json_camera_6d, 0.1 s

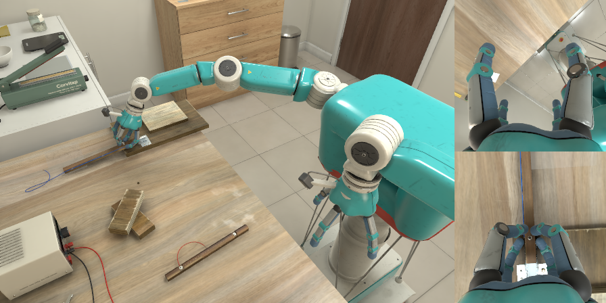R -377 -34 1165, -44 80 40, 22 -34 91, 23, tips 0 -13 121, 10 0 120, 0 23 122, -25 0 123. L 229 146 645, 1 75 66, -51 -57 65, 126, tips 0 73 123, 73 0 123, 0 -73 123, -73 0 123. Camera 797, -1 -74 -67
{"right": {"position": [-0.377, -0.034, 1.165], "rotation": [-0.869, -0.495, 0.028, 0.222, -0.339, 0.914], "gripper": 0.023, "thumb": [0.000, -0.013, 0.121], "index": [0.010, 0.000, 0.120], "middle": [0.000, 0.023, 0.122], "ring": [-0.025, 0.000, 0.123]}, "left": {"position": [0.229, 0.146, 0.645], "rotation": [-0.861, 0.345, -0.374, -0.509, -0.568, 0.647], "gripper": 0.126, "thumb": [0.000, 0.073, 0.123], "index": [0.073, 0.000, 0.123], "middle": [0.000, -0.073, 0.123], "ring": [-0.073, 0.000, 0.123]}}

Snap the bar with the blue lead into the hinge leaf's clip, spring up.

{"right": {"position": [-0.377, -0.034, 1.165], "rotation": [-0.869, -0.495, 0.027, 0.222, -0.339, 0.914], "gripper": 0.039, "thumb": [0.000, -0.023, 0.123], "index": [0.024, 0.000, 0.123], "middle": [0.000, 0.029, 0.123], "ring": [-0.028, 0.000, 0.124]}, "left": {"position": [0.229, 0.146, 0.645], "rotation": [-0.861, 0.345, -0.374, -0.509, -0.568, 0.647], "gripper": 0.126, "thumb": [0.000, 0.073, 0.123], "index": [0.073, 0.000, 0.123], "middle": [0.000, -0.073, 0.123], "ring": [-0.073, 0.000, 0.123]}}
